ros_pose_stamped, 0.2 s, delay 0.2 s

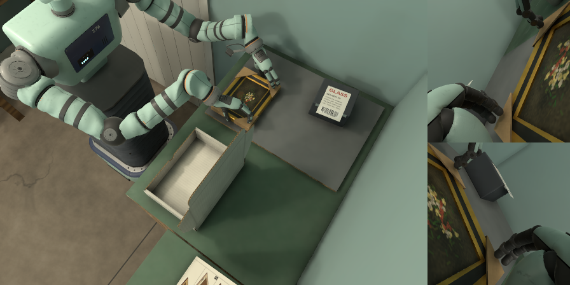R 643 102 38, 36 -6 -93, 87 39 31, 58, tips 13 4 105, 18 74 105, 3 75 105. L 646 290 39, 36 4 -93, -85 41 -31, 58, tips 13 -4 105, 18 -74 105, 3 -74 105. Base. Camera 912 -338 925, -29 33 -90, 81 58 -5
right_pose: {position: {x: 0.6434, y: 0.1019, z: 0.0384}, orientation: {x: 0.549, y: 0.815, z: 0.078, w: 0.170}}
right_gripper: {position: 0.0580}
right_thumb: {thumb_x: 0.0127, thumb_y: 0.0042, thumb_z: 0.1046}
right_index: {index_x: 0.0176, index_y: 0.0744, index_z: 0.1055}
right_middle: {middle_x: 0.0035, middle_y: 0.0751, middle_z: 0.1053}
left_pose: {position: {x: 0.6455, y: 0.2904, z: 0.0391}, orientation: {x: -0.535, y: 0.824, z: -0.082, w: 0.167}}
left_gripper: {position: 0.0578}
left_thumb: {thumb_x: 0.0126, thumb_y: -0.0040, thumb_z: 0.1047}
left_index: {index_x: 0.0179, index_y: -0.0743, index_z: 0.1052}
left_middle: {middle_x: 0.0033, middle_y: -0.0745, middle_z: 0.1051}
base: {forward: 0.0000, left: 0.0000, turn_left: 0.000}

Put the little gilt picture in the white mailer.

right_pose: {position: {x: 0.6439, y: 0.1124, z: 0.0380}, orientation: {x: 0.548, y: 0.815, z: 0.078, w: 0.170}}
right_gripper: {position: 0.0582}
right_thumb: {thumb_x: 0.0129, thumb_y: 0.0038, thumb_z: 0.1046}
right_index: {index_x: 0.0176, index_y: 0.0741, index_z: 0.1055}
right_middle: {middle_x: 0.0035, middle_y: 0.0754, middle_z: 0.1053}
left_pose: {position: {x: 0.6456, y: 0.2803, z: 0.0384}, orientation: {x: -0.535, y: 0.824, z: -0.082, w: 0.167}}
left_gripper: {position: 0.0582}
left_thumb: {thumb_x: 0.0122, thumb_y: -0.0035, thumb_z: 0.1039}
left_index: {index_x: 0.0178, index_y: -0.0742, index_z: 0.1051}
left_middle: {middle_x: 0.0033, middle_y: -0.0744, middle_z: 0.1051}
base: {forward: 0.0001, left: -0.0001, turn_left: 0.000}
